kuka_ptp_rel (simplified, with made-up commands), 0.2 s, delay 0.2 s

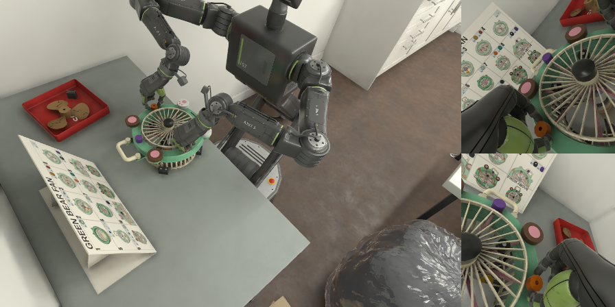R joints 110 44 -110 126 63 -86 106, 446 -174 133, -2 -1 -100, 93 -37 -1, 13, tips 12 28 124, 15 67 126, 6 44 67, -9 40 59, -22 41 54. L joints 86 36 -82 110 62 -70 48, 491 50 135, -1 -1 -100, -87 49 1, 12, tips 18 -29 124, 16 -66 125, 7 -44 64, -9 -40 58, -22 -41 52. Torso joints 359. Base. Camera 921 536 962, -50 -35 -79, -68 72 12

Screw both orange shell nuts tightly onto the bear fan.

R: PTP_REL {A1 1.09, A2 4.46, A3 -1.58, A4 -2.03, A5 5.57, A6 12.37, A7 -21.94}
R: GRIP(0.0)
R: SET_thumb({thumb_x 0.2, thumb_y -5.4, thumb_z 0.1})
L: PTP_REL {A1 0.12, A2 -5.50, A3 -0.26, A4 -2.46, A5 -1.69, A6 -11.85, A7 16.24}
L: GRIP(0.0)
L: SET_thumb({thumb_x 0.7, thumb_y -7.7, thumb_z -1.9})
L: SET_index({index_x 1.0, index_y 6.7, index_z -1.9})
L: SET_middle({middle_x 0.1, middle_y -0.2, middle_z -4.7})
L: SET_ring({ring_x -0.2, ring_y -0.6, ring_z -4.2})
L: SET_little({little_x 0.3, little_y -1.2, little_z -3.4})
